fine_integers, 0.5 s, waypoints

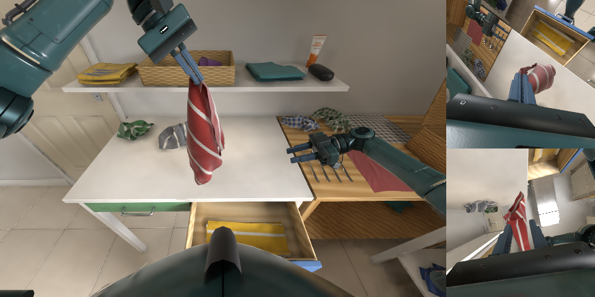R 499 -240 1013, -1 94 -35, -100 -1 0, 35. L 506 62 1271, 1 -53 -85, -35 79 -50, 2. Base. Head 0 43. Camera 112 0 1405, 73 0 -68, 0 -100 0
49892,-24045,101276,-14740,14636,10212,3491,50612,6191,127136,5252,-28866,8285,226,0,0,0,-4,7503

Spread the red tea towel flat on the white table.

49882,-24071,101278,-14759,14639,10204,3491,50598,6186,127135,5234,-28873,8295,0,17,2,0,22,7476
